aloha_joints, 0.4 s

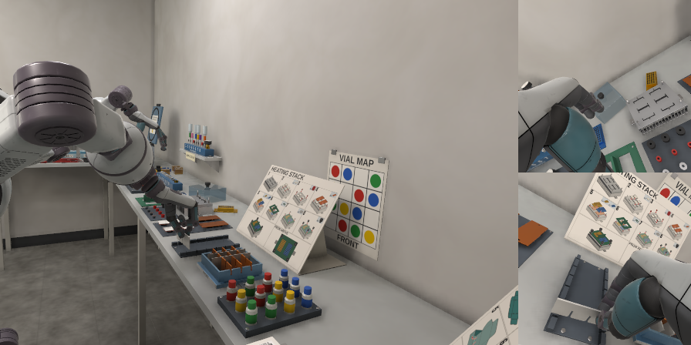R joints -2 126 35 134 55 -62 101, 666 -251 72, 13 0 -99, 96 -24 13, 0, tips 21 50 153, 25 67 154, 9 53 90. L joints 125 62 -53 110 75 -97 41, 716 339 287, 0 0 -100, -100 0 0, 119, tips 22 14 152, 30 -130 154, 6 -130 154. Torso joints 283. Base. Camera 268 -1270 458, 55 82 -16, 84 -55 5
[2.187, 1.088, -0.933, 1.916, 1.312, -1.701, 0.716, 1.00, 0.022, 0.014, 0.152, 0.030, -0.130, 0.154, 0.006, -0.130, 0.154, -0.032, 2.197, 0.603, 2.343, 0.958, -1.075, 1.755, 0.00, 0.021, 0.050, 0.153, 0.025, 0.067, 0.154, 0.009, 0.053, 0.090, 0.283, 0.000, 0.000, 0.000]

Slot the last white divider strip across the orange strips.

[2.187, 1.089, -0.933, 1.916, 1.312, -1.701, 0.715, 1.00, 0.022, 0.014, 0.152, 0.030, -0.130, 0.154, 0.006, -0.130, 0.154, 0.089, 2.041, 0.507, 2.270, 1.046, -0.831, 1.286, 0.00, 0.023, 0.061, 0.150, 0.027, 0.057, 0.151, 0.009, 0.054, 0.084, 0.283, 0.000, 0.000, 0.000]
